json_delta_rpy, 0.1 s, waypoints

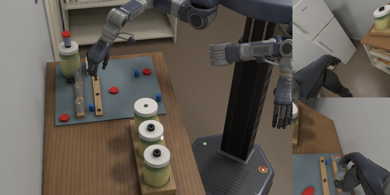R 456 -492 1037, -1 -17 -99, 100 -7 0, 47, tips 15 16 124, 24 78 125, 6 77 125, -10 40 66, -21 39 59. L 355 237 1083, 0 0 -100, -94 -34 0, 96, tips 15 12 123, 21 -106 124, 4 -106 125, -13 -107 122, -28 -104 102. Base. Camera 1526 430 2158, -62 -40 -67, -54 84 0

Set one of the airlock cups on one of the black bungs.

{"right": {"position": {"x": -11.1, "y": -52.2, "z": -12.8}, "rotation": {"roll": -0.2, "pitch": -0.1, "yaw": -0.2}, "thumb": {"thumb_x": 0.1, "thumb_y": 0.1, "thumb_z": 0.0}, "index": {"index_x": 0.0, "index_y": 0.1, "index_z": 0.0}, "middle": {"middle_x": 0.0, "middle_y": 0.1, "middle_z": 0.0}, "ring": {"ring_x": -0.1, "ring_y": 0.1, "ring_z": -0.7}, "little": {"little_x": 0.3, "little_y": -0.7, "little_z": -0.7}}, "left": {"position": {"x": 0.2, "y": 0.0, "z": 0.4}, "rotation": {"roll": 0.1, "pitch": -0.3, "yaw": -0.3}}, "base": {"forward": -0.2, "left": -0.3, "turn_left": 0.0}}
